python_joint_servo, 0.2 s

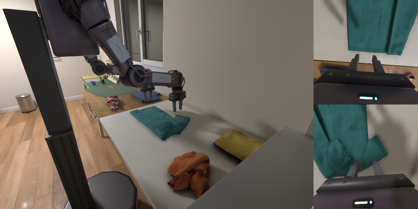R joints 25 5 -12 59 -35 -75 -46, 563 -163 902, 8 0 -100, 100 -2 8, 40. L joints 19 3 -10 65 -42 -80 -41, 512 144 893, 0 -1 -100, -100 1 0, 40. Torso joints 945. Base. Camera -46 -808 1305, 52 76 -39, 83 -56 -1
right.servo_j([0.431, 0.085, -0.208, 1.028, -0.605, -1.310, -0.796])
right.gripper.move(0.040)
left.servo_j([0.331, 0.052, -0.169, 1.129, -0.733, -1.405, -0.713])
left.gripper.move(0.040)
torso.move(0.945)
base.move(0.000, 0.000, 0.000)

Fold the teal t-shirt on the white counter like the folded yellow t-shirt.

right.servo_j([0.406, 0.087, -0.200, 1.072, -0.617, -1.325, -0.787])
left.servo_j([0.306, 0.052, -0.161, 1.169, -0.745, -1.418, -0.705])
base.move(0.026, 0.000, 0.000)
